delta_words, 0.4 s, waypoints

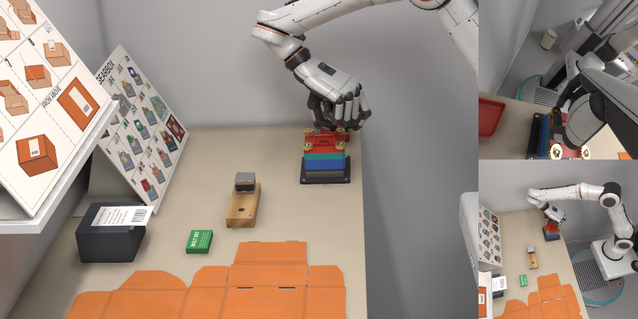R 169 794 1703, 4 100 -1, 90 -4 -43, 6, tips 23 46 155, 26 84 157, 9 63 92, -15 60 82, -31 58 75. Base. Camera 1677, -4 44 90, 100 9 0

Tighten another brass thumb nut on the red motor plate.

R left 1 down 2 away 1 tipnear 1 cw 25 close 6t506521490i503482490m500501499r500500499l501501499 B500500500
